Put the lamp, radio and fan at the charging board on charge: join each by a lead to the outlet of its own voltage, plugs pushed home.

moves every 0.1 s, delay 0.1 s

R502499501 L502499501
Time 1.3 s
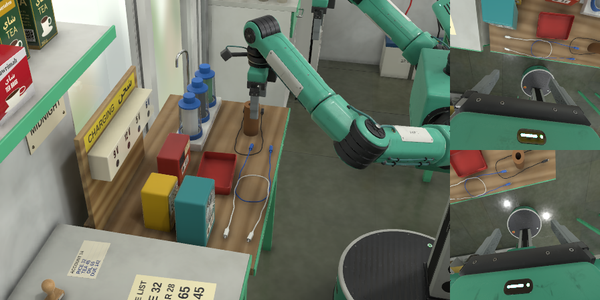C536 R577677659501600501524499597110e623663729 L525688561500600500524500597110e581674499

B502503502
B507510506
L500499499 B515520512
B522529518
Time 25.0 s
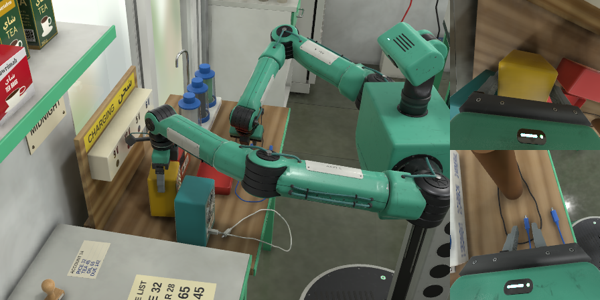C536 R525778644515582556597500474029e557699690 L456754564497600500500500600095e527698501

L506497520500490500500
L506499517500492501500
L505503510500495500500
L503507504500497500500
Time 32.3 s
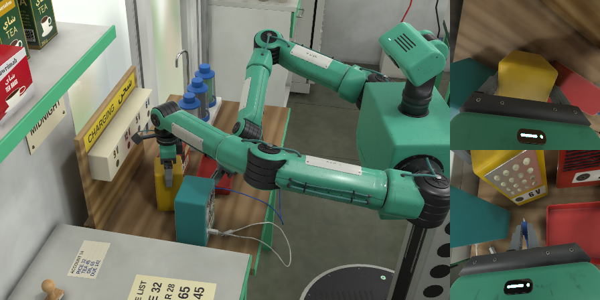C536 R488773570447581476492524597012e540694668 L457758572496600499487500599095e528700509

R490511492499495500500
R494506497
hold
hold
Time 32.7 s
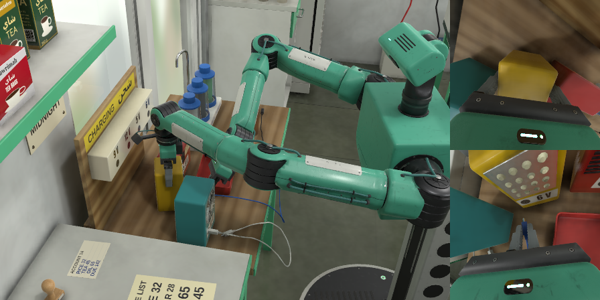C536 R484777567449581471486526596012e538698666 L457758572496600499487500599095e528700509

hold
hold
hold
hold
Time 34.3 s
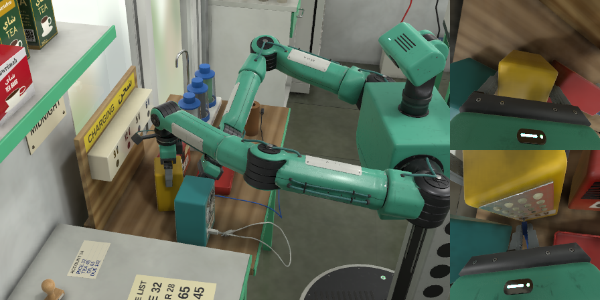C536 R475777568448580471486526596012e537698664 L457758572496600499487500599095e528700509

R495499499
R495499499
R495499499
R494499499
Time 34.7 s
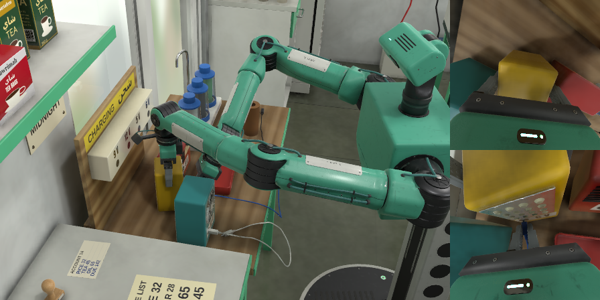C536 R474777568449581471486525596012e536698664 L457758572496600499487500599095e528701509

R493499499
R493499498
R493499498 L503507499
hold
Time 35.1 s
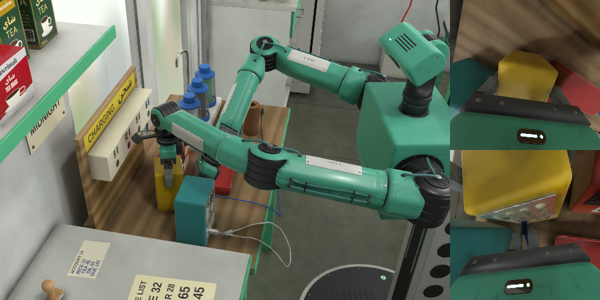C536 R473777568449581471486525596012e536698663 L457758572496600499487500599095e528701509

R494499499
R493499499
R492499498
hold
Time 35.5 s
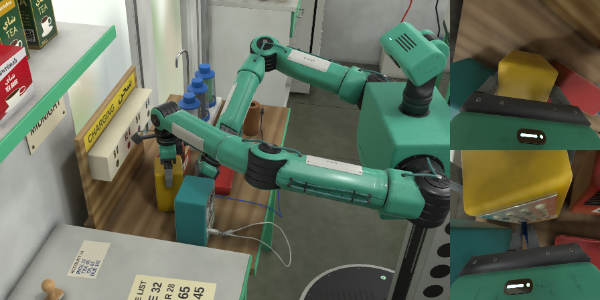C536 R473777568449581471486525596012e536698663 L457758572496600499487500599095e528701509

hold
R500499499500500501500
R500499500499500502500
hold
hold
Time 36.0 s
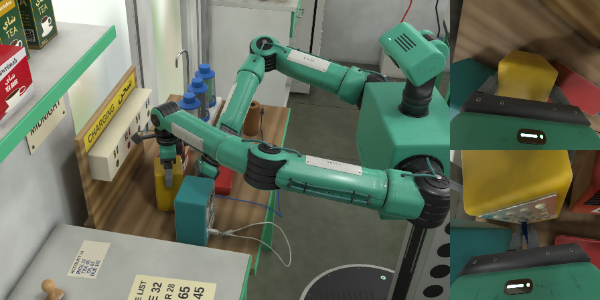C536 R473777568449581471486526596012e536698663 L457758572496600499487500599095e528700509

R500498499500501500518 L503511498500499499515
hold
hold
L502498499
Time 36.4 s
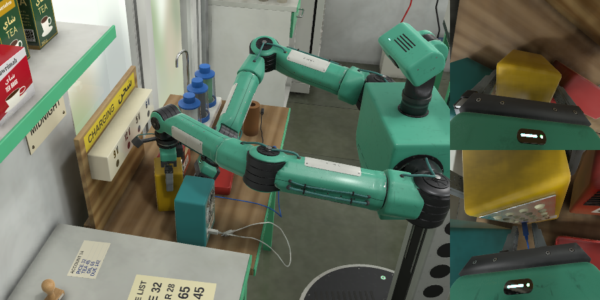C536 R472777568448580471487526596030e536699663 L457761572497600499486500599110e528702508

L502496499
L502487499
L502477499
R501500499 L502467499
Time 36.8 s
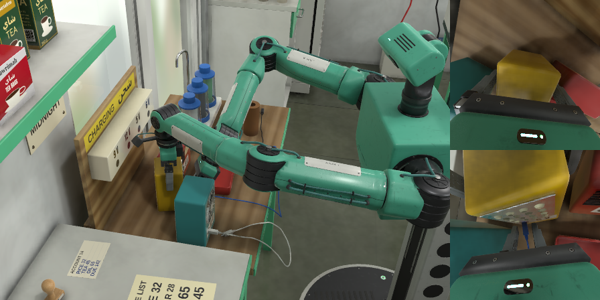C536 R473777568448580471487526596030e536698664 L458759572497600499486500599110e528701509

L503464499
L503468499
L502476499
L501486499
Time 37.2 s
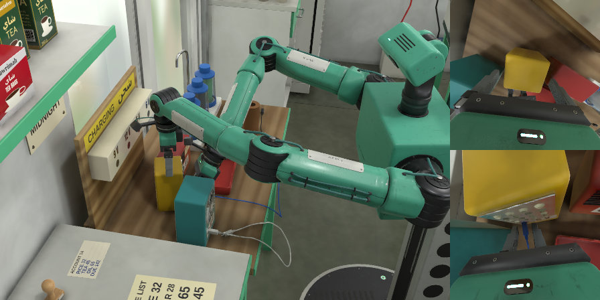C536 R473777568448580471487526596030e536698663 L458744572497600499486500599110e529693510

L502495499
hold
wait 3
L502500499
R502499500
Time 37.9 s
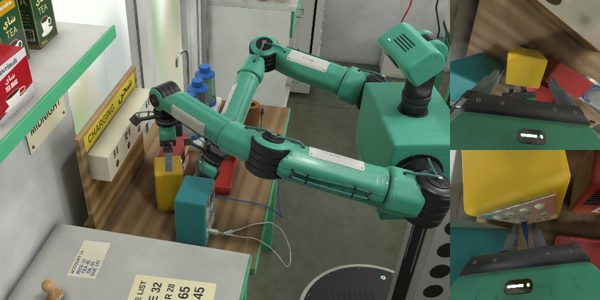C536 R473777568448580471487526596030e536698663 L458742572497600499486500599110e529692510

hold
hold
hold
R503492501 L502499499500500501460
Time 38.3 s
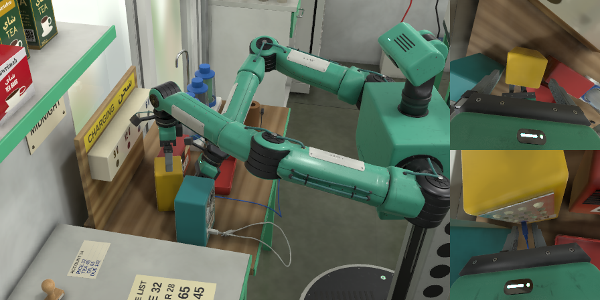C536 R473777568448580471487526596030e536699664 L458742572497600499486500599110e529692510

R506484504 L503499498500500501460
R510477510501502500500 L509497495500499501460
R514476517502505500500 L515495491499498502460
R515481525503510499500 L524493486499497505463
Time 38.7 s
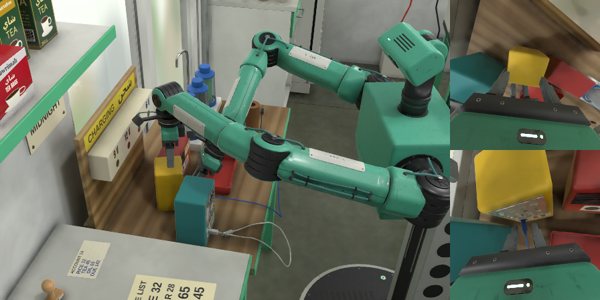C536 R475770572447581473489525596030e539695667 L460742571496600499485501599056e529692507

R516492530504514498500e510490512 L532492482498497506500
R516497534504517498500e509492510 L539491478498496507500
R515498534504517498500 L542492476497495507500
R516498536505517497500 L544493474497494508500
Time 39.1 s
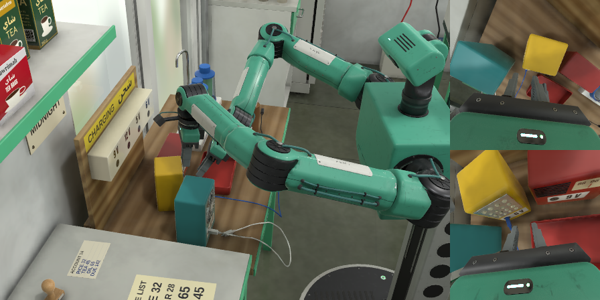C536 R482766585445583488510521597030e544690673 L474739563486599495479502598030e530684489

R516497535505517497500 L544496475497494508500
R516496535504517496500 L544502475497494508500e512482471
R516497536504518496500 L543509478497494508500
R515497536503518496500 L540520484497494508500
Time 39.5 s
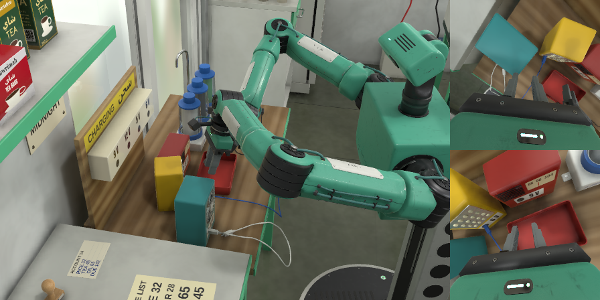C536 R489765603449586509538513592030e550688680 L495739552472595488470503595030e536673470

R515496536503517496500e511495510 L536530489497494509500
R515496536503517496500e511494509 L526538487497494509500
R515496535503517496500 L516541481498494508500
R516496535503518496500 L509544476499494507500
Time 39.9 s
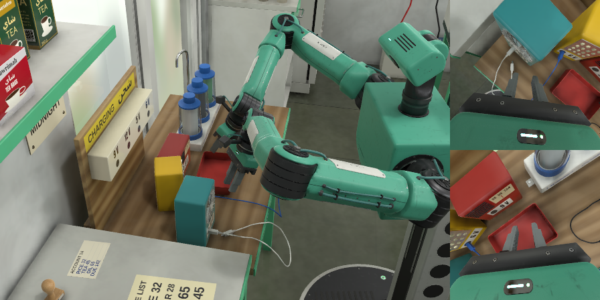C536 R495764616457587522558508581030e554687684 L505752547462591482462502592030e536674469

R515496534502517496500 L504543475499495506500
R514496531502515496500 L502539479499496505500
R512497527502513496500 L502534485499497504500
R509497520501510498500 L502526491499498502500
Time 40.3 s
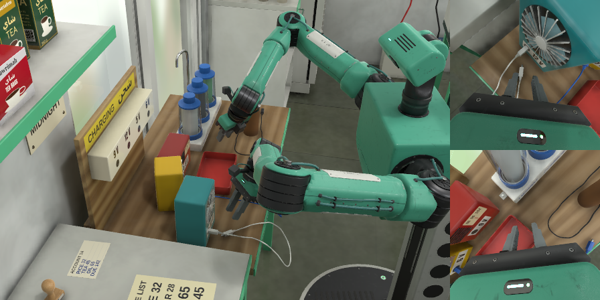C536 R501762630469589534575502566030e561687690 L507770538456587478455500589030e534682466

R506497513501507499500 L502518496
L501508498
L501502499
R501499499500500500500
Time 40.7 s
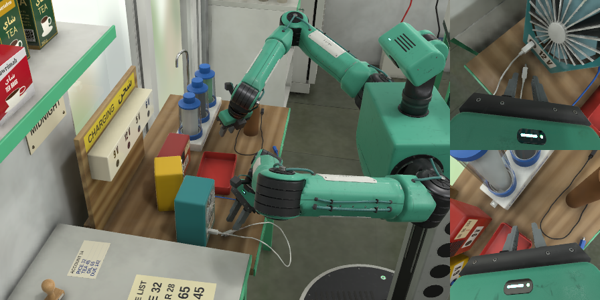C536 R503762635473589537581500559030e563687692 L507777536455587477454500589030e532687467

hold
hold
hold
L500499499
hold
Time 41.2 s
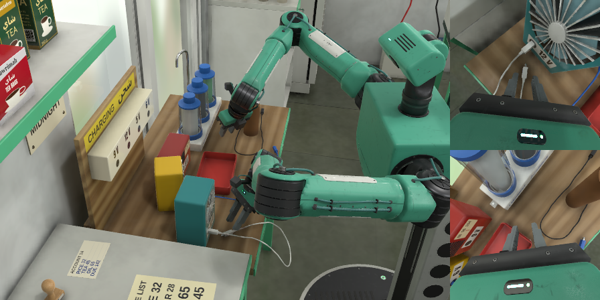C536 R503762635473589537581500559030e563687692 L507777536456587477454500589030e532687467

hold
hold
L499503498500499501500
L497506497
L496510496500499500500
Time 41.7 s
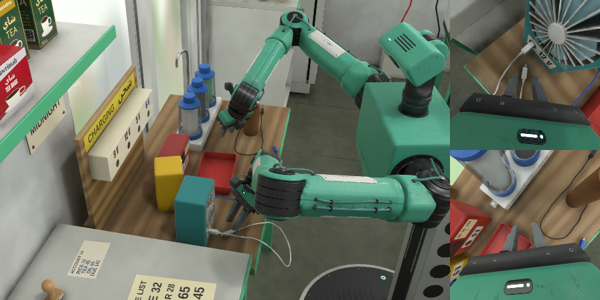C536 R503762635473589537581500559030e563687692 L506778536455586477454500589030e532688467

L495513495
L497512496
L499509498
L500506499
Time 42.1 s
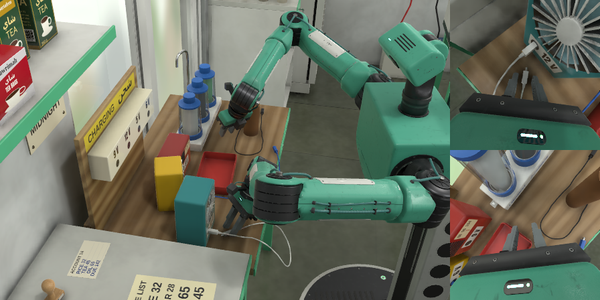C536 R503762635473589537581500559030e563687692 L504783535456586476453500588030e531690467

L501503500
L501502499
hold
hold
L501501499500500500470
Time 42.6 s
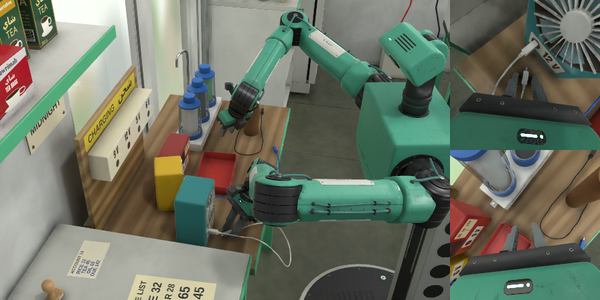C536 R503762635473589537581500559030e563687692 L504784535455586476453500588030e531691467

L501499499
hold
hold
hold
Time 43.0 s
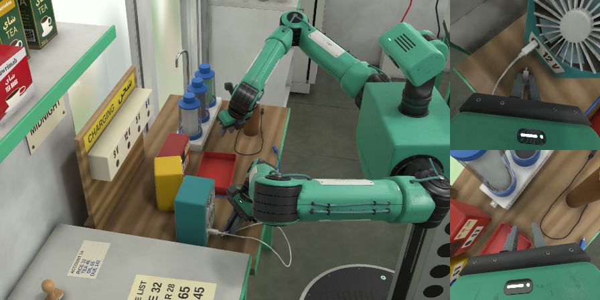C536 R503762635473589537581500559030e563688692 L504784535455586476453500588011e531691467

hold
R509499500500502500500 L502492501e501493501
R518500502500505500500 L502483505
R529501503501508500500e505499504 L505476514500503500500
R537503504501510500500e507499505 L508473524500506500500
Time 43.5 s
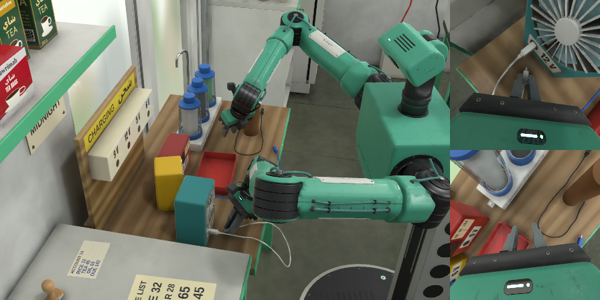C536 R506762636474589538583500556030e564688693 L504781536455586476453500588011e531689468

R545504504501512500500e509501507 L509473535501508500500
R550504505501514500500 L507474541501510499500
R552503505502515501500 L497469539500512500500
R552504505502515500500 L485464533500512500500
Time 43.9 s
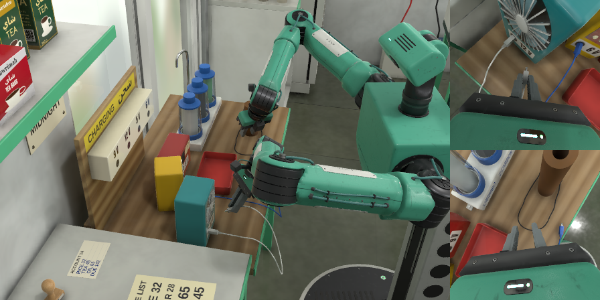C536 R524764638481588543591500541030e569688697 L507770550453587482463500593011e531683476

R548503504502513500500 L474463522501512500500
R540502503502511500500e505502504 L467464513501512500500
R530501501501508500500 L462465509501511500500
R520501501501506500500 L459466508500511500500
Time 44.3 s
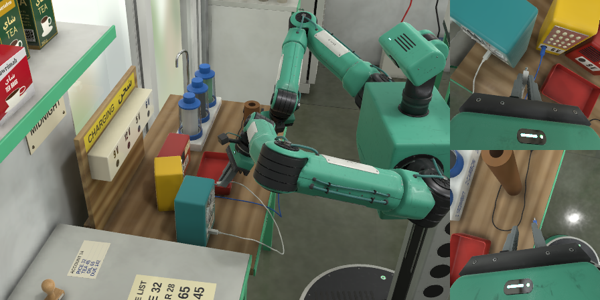C536 R544765640488587548597500523030e573691700 L497755561451587491481500598011e533677478

R511500501 L458468508500511500500
L457471506500511501500
L456473505501511501500
L455474505500511500500
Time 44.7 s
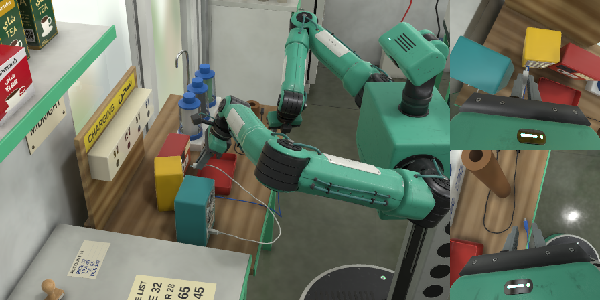C536 R549766641491587549598500518030e573691700 L479741564451587499497500600011e533676478

L454477505500511500500
L454480505500510501500
L458483504500509501500
L464487503500507501500
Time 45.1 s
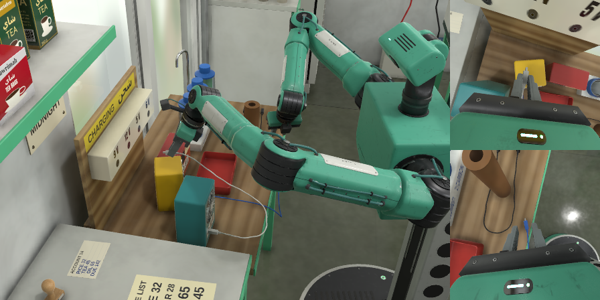C536 R549766641491587549598500518030e573691700 L459731567452587506513500599011e532679482

L473491502500504501500
L484496502500502500500
L493498501
hold
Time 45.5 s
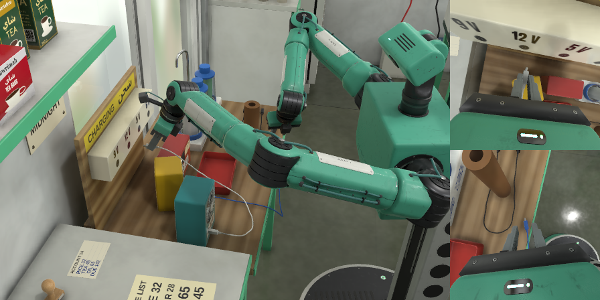C536 R549766641491587549598500518030e573691700 L446728569453588510520500598011e530683490

L501499499501500501500
hold
hold
hold
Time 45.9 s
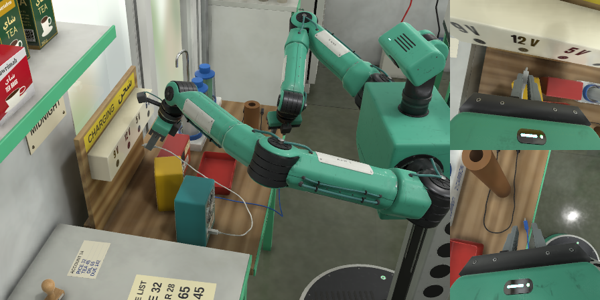C536 R549766641491587549598500518030e573691700 L446728569452587510520499598011e530683490

L500498498
L492497496
L485496494499500501500
L482497495
L485497496
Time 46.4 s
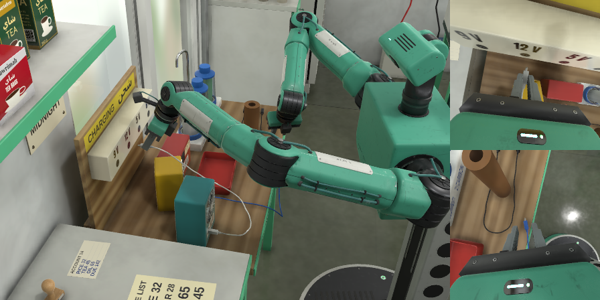C536 R549766641491587549598500518030e573691700 L441727567452587510520500598011e529684493

L490498497
L494498499
L495498501
L495498500
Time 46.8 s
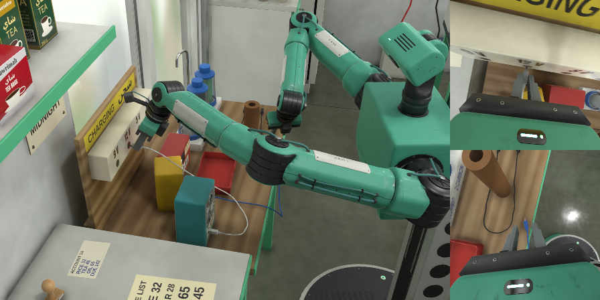C536 R549766641491587549598500518030e573691700 L436727567452587510521500598011e529685497

L494499500
L495499500
R500500499 L496499499
L496499499
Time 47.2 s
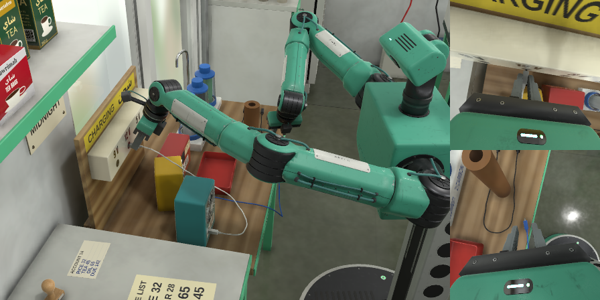C536 R549765641491587549598500518030e573691700 L435726567453588509520501598011e529686499

L495499499
L496499499
L497499499
L496499499
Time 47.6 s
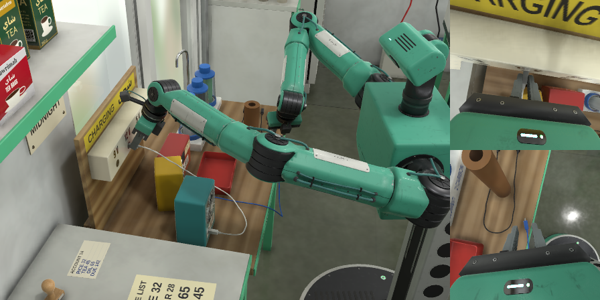C536 R549766641491587549598500518030e573691700 L434727567452587510520501598011e529687500

L495499499
L494499500
hold
hold
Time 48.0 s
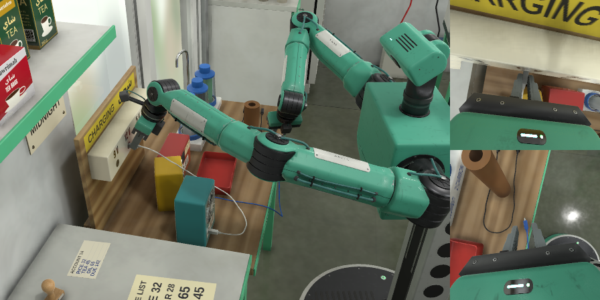C536 R549766641491587549598500518030e573691700 L434726567453588509520501598011e529687501

hold
L493499500
hold
L493499500501501503500
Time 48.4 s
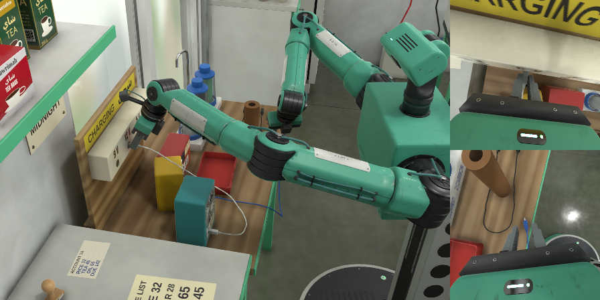C536 R549766641491587549598500518030e573691700 L434726567453588509520501598011e529687502

hold
hold
L500500499500500500500
hold
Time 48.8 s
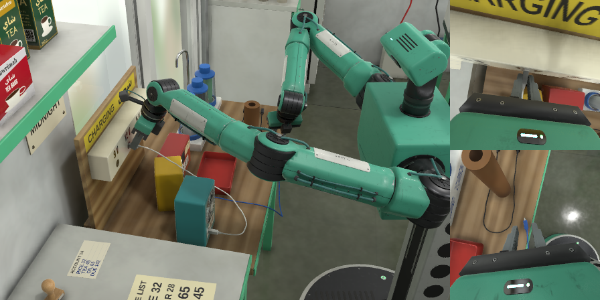C536 R549766641491587549598500518030e573691700 L434726567453588509521501598011e529687501

hold
hold
L502499499500500500500
hold
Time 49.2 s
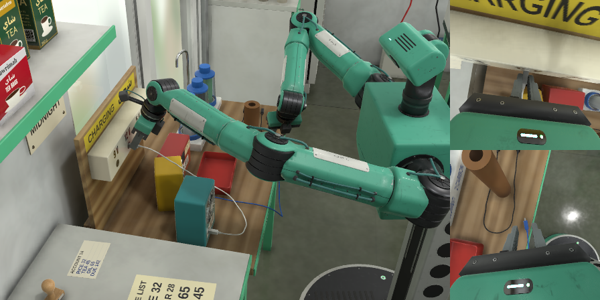C536 R549766641491587549598500518030e573691700 L434726567454588509521501598011e529687501

hold
hold
L502499499500500500518
hold
hold
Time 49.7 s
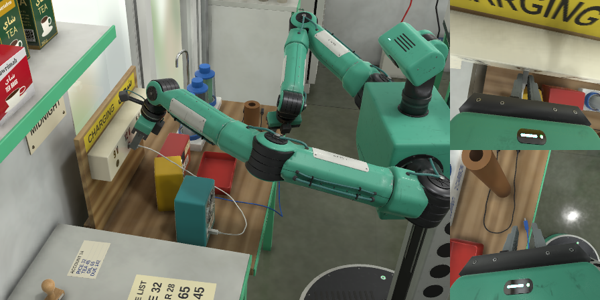C536 R549766641491587549598500518030e573691700 L434727567454588509521501598029e529686500

hold
hold
hold
R501504500
R501509500
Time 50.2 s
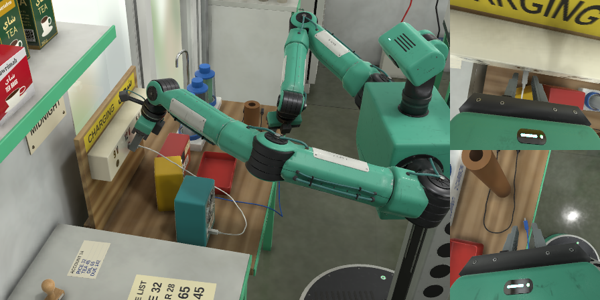C536 R549766641491587549598500518030e573691700 L434726567454588509521501598029e529686500

R501514501 L501499499
R500518501500499500500
R500523502
R500525502500499500500
